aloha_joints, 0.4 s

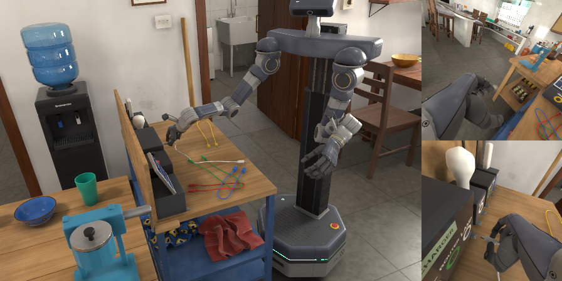R joints 30 46 -40 61 -15 -97 122, 585 -431 40, 37 -17 -92, -42 -91 0, 1, tips 19 34 106, 20 56 107, 6 45 63, -10 43 55, -22 42 51. L joints 95 -12 -56 126 32 -73 25, 453 271 149, 58 -58 -57, -71 -70 0, 60, tips 15 -9 125, 21 -84 126, 4 -85 125, -12 -85 122, -28 -87 109. Torso joints 564. Base. Camera 1393 815 815, -58 -67 -46, -73 68 -6
[1.666, -0.207, -0.984, 2.207, 0.564, -1.271, 0.430, 0.63, 0.015, -0.009, 0.125, 0.021, -0.084, 0.126, 0.004, -0.085, 0.125, -0.012, -0.085, 0.122, -0.028, -0.087, 0.109, 0.523, 0.799, -0.706, 1.073, -0.266, -1.701, 2.130, 0.01, 0.019, 0.034, 0.106, 0.020, 0.056, 0.107, 0.006, 0.045, 0.063, -0.010, 0.043, 0.055, -0.022, 0.042, 0.051, 0.564, 0.000, 0.000, 0.000]

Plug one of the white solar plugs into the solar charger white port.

[1.666, -0.206, -0.985, 2.206, 0.564, -1.270, 0.431, 0.63, 0.015, -0.009, 0.125, 0.021, -0.085, 0.126, 0.004, -0.084, 0.125, -0.012, -0.086, 0.122, -0.027, -0.086, 0.109, 0.511, 0.821, -0.700, 1.028, -0.261, -1.667, 2.132, 0.00, 0.020, 0.043, 0.101, 0.021, 0.048, 0.103, 0.006, 0.045, 0.063, -0.011, 0.042, 0.056, -0.021, 0.042, 0.050, 0.564, 0.000, 0.000, 0.000]
